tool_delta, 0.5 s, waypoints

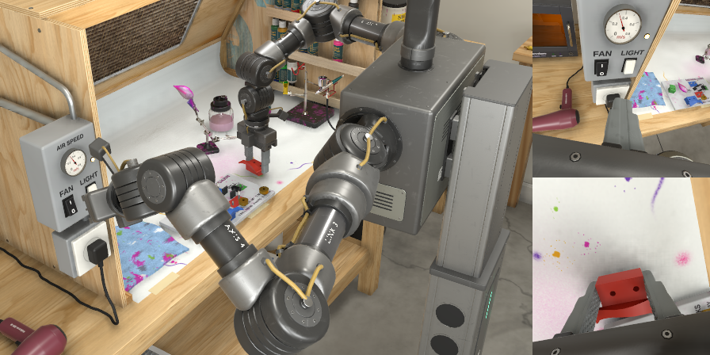R -30 998 1648, 0 100 0, 71 0 -71, 51. L -273 662 969, -44 57 69, 84 0 54, 0. Base. Camera 1025, 0 53 85, 100 1 0

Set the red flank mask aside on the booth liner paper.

R500500509500500500491 L500500500 B500500500
